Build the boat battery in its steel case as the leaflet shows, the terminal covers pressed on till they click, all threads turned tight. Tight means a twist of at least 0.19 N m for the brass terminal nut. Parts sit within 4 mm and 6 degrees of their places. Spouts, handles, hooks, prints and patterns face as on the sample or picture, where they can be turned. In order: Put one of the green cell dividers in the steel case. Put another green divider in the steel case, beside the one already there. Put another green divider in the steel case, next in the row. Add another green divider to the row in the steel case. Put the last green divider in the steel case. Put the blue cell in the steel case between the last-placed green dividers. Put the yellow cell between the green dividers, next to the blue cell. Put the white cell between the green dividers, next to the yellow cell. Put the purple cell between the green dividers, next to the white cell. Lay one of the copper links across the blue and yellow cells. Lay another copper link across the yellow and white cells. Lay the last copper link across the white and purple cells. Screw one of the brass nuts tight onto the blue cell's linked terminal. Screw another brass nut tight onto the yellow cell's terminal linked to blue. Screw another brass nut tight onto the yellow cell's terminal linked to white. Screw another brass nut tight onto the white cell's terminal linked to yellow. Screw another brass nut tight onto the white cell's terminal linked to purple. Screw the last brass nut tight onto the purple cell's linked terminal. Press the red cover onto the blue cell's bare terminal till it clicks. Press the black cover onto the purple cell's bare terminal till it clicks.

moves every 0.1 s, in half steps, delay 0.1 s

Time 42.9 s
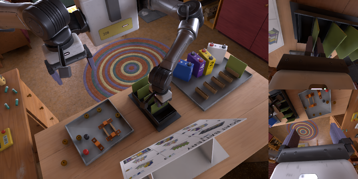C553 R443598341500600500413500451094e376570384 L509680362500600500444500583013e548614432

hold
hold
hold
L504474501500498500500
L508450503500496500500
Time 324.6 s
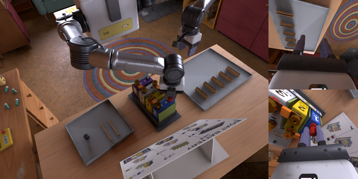C553 R520666361500600500599500485020e441606374 L546652418500600500443500582047e589604487

R500516500
R500514500
R500520500
R500526500
R498530500
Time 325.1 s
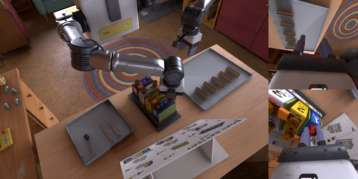C553 R520668361500600500599500485020e441608373 L546652418500600500443500583047e589604487

R500528500
hold
hold
R500518500
R500510500
R500504500
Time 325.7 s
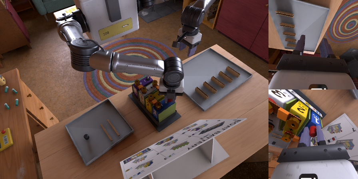C553 R520669361500600500599500485020e441608373 L546652418500600500443500583047e589604487

R500498500
R500496500
hold
hold
R500496500500500500510
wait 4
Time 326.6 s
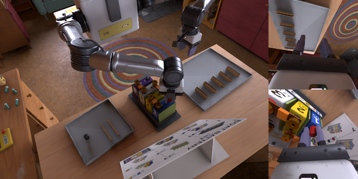C553 R520669361500600500599500485020e441608373 L546652418500600500443500582047e589604487

hold
hold
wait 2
R494478499
R484458496
R458458485500496500500
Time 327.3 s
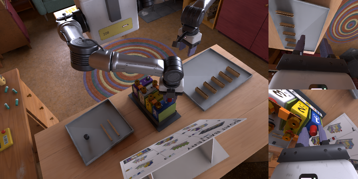C553 R519666361500600500599500485030e439605373 L546652418500600500443500583047e589604487

R430476479500494500500e433474478
R409490472500494500500e411476474
R397500470500492500500
R393508469502492500500
R393518469502492500500
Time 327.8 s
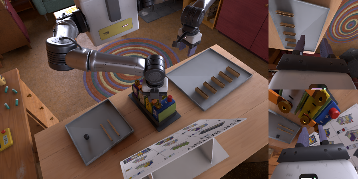C553 R501661355500600499600500490030e421600368 L546652418500600500443500583047e589604487

R398528468500492500500
R399536470500492502500
R401540471500492502500
R401540471500492500500
R399538470500494500500e412516505
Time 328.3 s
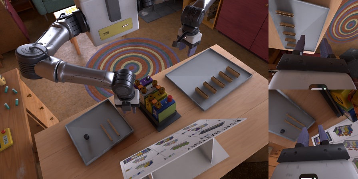C553 R473669347500600500600500498030e395604364 L546652418500600500443500583047e589604487

R399540470500494500500
R401540471500492500500
R399540470500492502500
R399538470500492502500
R401538471500492500500
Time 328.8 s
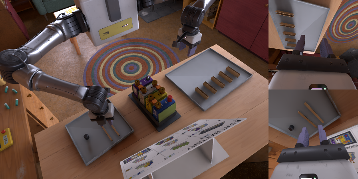C553 R443680339500600500600500505030e368612368 L546652418500600500443500583047e589604487

R409538472500494500500e436522523
R419536475500494500500e448518520
R438530480e465512515
R459524488500498500500
R481512495
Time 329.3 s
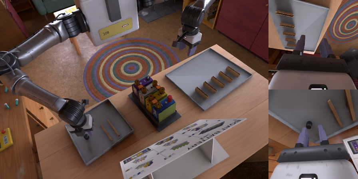C553 R422690333500600500599500510030e356617372 L546652418500600500443500582047e589604487

R494504499
hold
hold
hold
R500518500
R500534500
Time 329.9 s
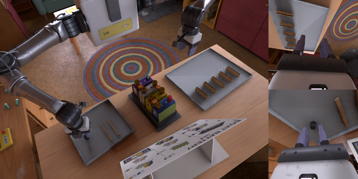C553 R421691332500600500599500511030e355617373 L546652418500600500443500582047e589604487

R500538500
R500528500
R500516500
hold
hold
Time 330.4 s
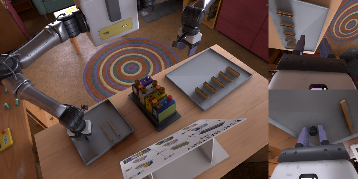C553 R421698332500600500599500511030e357620372 L546652418500600500443500583047e589604487

hold
R500500500500500500469
hold
hold
hold
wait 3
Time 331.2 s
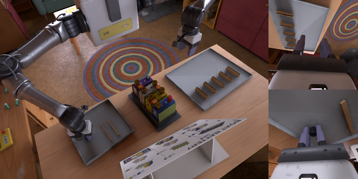C553 R421698332500600500599500511021e357620372 L546652418500600500443500583047e589604487

hold
R502484500
R502458502
R513440510500498500500
R531436525500496500500
R552444542500494500500
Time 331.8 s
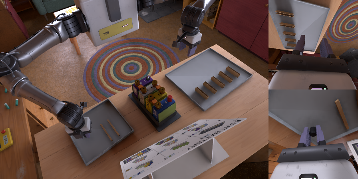C553 R422691333500600500599500511020e355617373 L546652418500600500443500583047e589604487

R568452555500494500500e532470489
R577458562502494500500e545466485
R581460565502494500500e551468484
R581462567500492500500e555472484
R579462567500492500500e561472485
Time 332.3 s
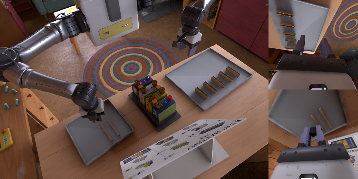C553 R440678347500600500599500517020e364610370 L546652418500600500443500582047e589604487

R579462565500494500500e567472486
R579462565502494500500e571468489
R581462567502492500500
R581460565500492500500
R581462565500492498500
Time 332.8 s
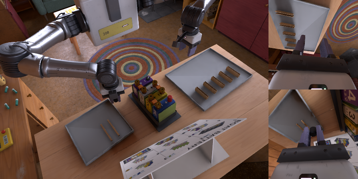C553 R461667365499600500597501523020e382601366 L546652418500600500443500583047e589603487

R581464567500494498500
R581472567500494500500e588470507
R582482569500492500500e595476513
R581496567502492500500e593488512
R575510562502494500500
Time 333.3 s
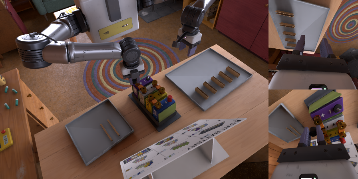C553 R483659383500600499596500530020e406594367 L546652418500600500443500583047e589604487

R561518548500496498500
R540524532500496498500
R520520517
hold
hold
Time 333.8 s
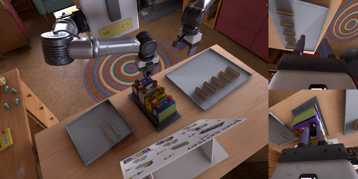C553 R497663394500600500594500533020e422596370 L546652418500600500443500583047e589603487

hold
R500500500
hold
R500508500
R500516500
R500522500
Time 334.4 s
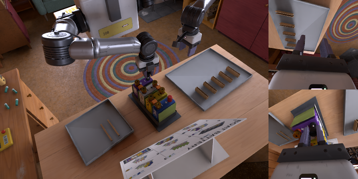C553 R497664394500600500594500533020e423596370 L546652418500600500443500583047e589603487

R500520500
R500518500
R500516500
R500514500
R500520500
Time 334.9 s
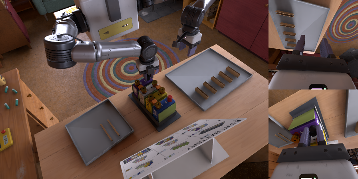C553 R497668395500600500594500533020e423598369 L546652418500600500443500583047e589603487

R500526500
R498530500
hold
R500526500
hold
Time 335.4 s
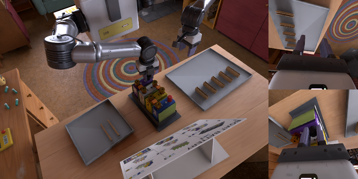C553 R497669394500600500594500534021e423599369 L546652417500600500444500583047e589603487

hold
R500516500
R500510502
R500502500
R500498500
R500496500500500500500
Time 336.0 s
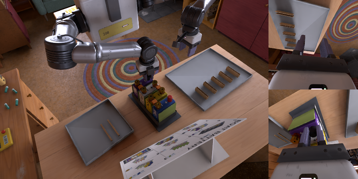C553 R497670394500600500594500534020e424599369 L546652418500600500443500582047e589604487

hold
hold
R500496500500500500510
hold
hold
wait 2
